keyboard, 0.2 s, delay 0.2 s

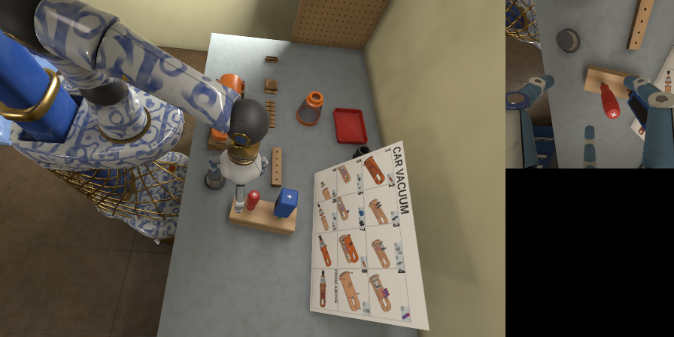R 15 598 251, -2 100 0, 88 2 -47, 114, tips 0 -66 147, 55 32 147, -56 32 147. Base. Camera 1582, 8 90 44, 100 -8 0

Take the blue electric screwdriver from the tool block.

> d30 r18 s8 e12 x29 thumb 0 5 0 index -6 -4 0 middle 6 -4 0
